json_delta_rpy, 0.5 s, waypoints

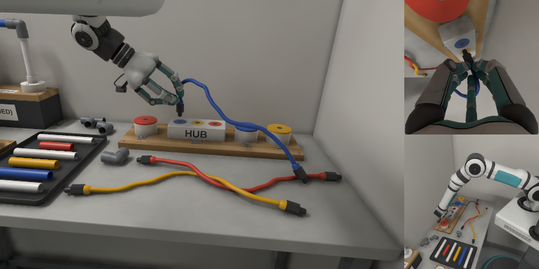R 626 200 134, 49 -60 -63, 49 -41 77, 18, tips 0 -16 147, 15 -5 146, 11 14 147, -10 13 147, -15 -5 146. Base. Camera 42 -190 321, 82 42 -39, 47 -88 4

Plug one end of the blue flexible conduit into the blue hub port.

{"arm": {"position": {"x": 0.1, "y": 0.0, "z": -2.1}, "rotation": {"roll": 0.1, "pitch": 0.0, "yaw": 0.1}, "grip": 0.02, "thumb": {"thumb_x": 0.0, "thumb_y": -0.1, "thumb_z": 0.0}, "index": {"index_x": 0.7, "index_y": 0.1, "index_z": 0.3}, "middle": {"middle_x": -17.0, "middle_y": -3.0, "middle_z": -7.0}, "ring": {"ring_x": 18.8, "ring_y": -0.2, "ring_z": -7.0}, "little": {"little_x": -0.7, "little_y": -0.1, "little_z": 0.4}}}
